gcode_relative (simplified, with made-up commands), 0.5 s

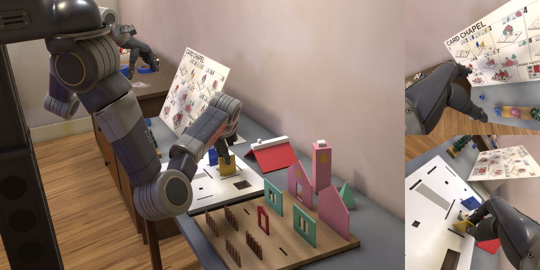R 432 0 56, 23 4 -97, 7 100 6, 0, tips 15 38 124, 24 52 126, 6 53 125, -10 43 57, -22 41 52. L 331 470 224, 0 0 -100, -91 -43 0, 96, tips 15 12 123, 21 -106 124, 4 -106 125, -13 -107 122, -28 -104 102. Base. Camera -2 -1113 635, 29 88 -39, 93 -35 -9

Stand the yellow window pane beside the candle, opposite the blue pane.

T1 G91 G1 X0.1 Y0.3 Z-1.6 A0.3 B0.3 C0.0 S0.0
T1 M100 (thumb) -1.8 -9.0 2.5
T1 M100 (index) 0.9 2.0 0.9
T1 M100 (middle) 0.5 4.6 1.8
